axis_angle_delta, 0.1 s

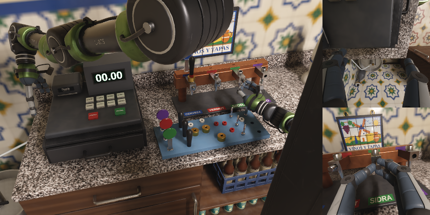R 608 -233 1049, 99 -12 10, -12 -99 -1, 0, tips 0 -8 144, 12 10 147, -12 3 145. L 579 627 1150, 0 0 -100, -99 12 0, 126, tips 0 75 145, 12 -74 147, -12 -74 147. Base. Camera -289 327 1687, 79 -15 -60, -21 -98 -4

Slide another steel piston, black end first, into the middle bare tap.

right position: 2.2 0.0 0.0; rotation: -0.09 0.95 0.31 0.1; thumb: 0.0 1.2 -0.6; index: 0.0 -1.5 -0.6; middle: 0.0 -0.6 -0.3
left position: 0.0 0.0 0.0
